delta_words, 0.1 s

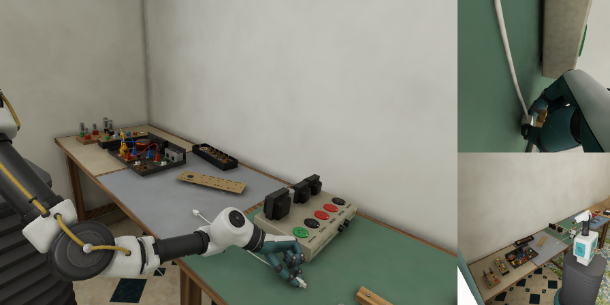R 200 509 480, 57 61 -55, 70 0 72, 0, tips 15 36 124, 17 57 126, 7 44 67, -10 40 59, -21 39 54. Base. Camera 522, 2 35 94, 100 -5 0

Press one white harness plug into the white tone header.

R up 1 tipaway 0t502515495i502485494m500500497r500501498l500500498 B500500500
